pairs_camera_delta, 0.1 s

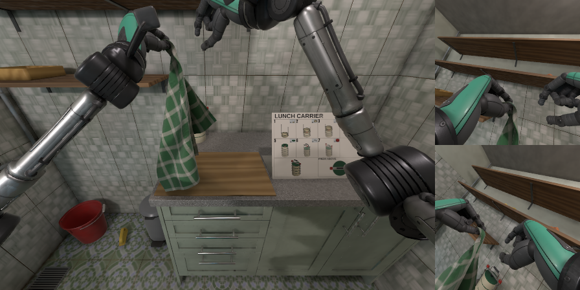R -39 -266 392, -52 25 82, -41 -91 2, 12, tips 15 27 124, 15 66 125, 6 44 75, -10 40 66, -21 39 59. L -128 -256 387, 42 -35 84, 56 82 7, 0, tips 12 -39 125, 17 -50 125, 6 -45 63, -10 -43 56, -22 -42 51. Base. Head 0 27. Camera 1405, 0 -87 -50

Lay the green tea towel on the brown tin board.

R: grip=+3 thumb thumb_x=+0 thumb_y=-2 thumb_z=+0 index index_x=+0 index_y=+2 index_z=+0 middle middle_x=+0 middle_y=+0 middle_z=-1 ring ring_x=+0 ring_y=+0 ring_z=+0 little little_x=+1 little_y=+0 little_z=+0 | L: position x=+0 y=+0 z=+0 thumb thumb_x=+6 thumb_y=-21 thumb_z=-8 index index_x=+4 index_y=+20 index_z=-9 middle middle_x=+0 middle_y=+0 middle_z=+0 ring ring_x=+0 ring_y=+0 ring_z=+0 little little_x=+1 little_y=+1 little_z=+0 | head pan=-0.1 tilt=+0.1
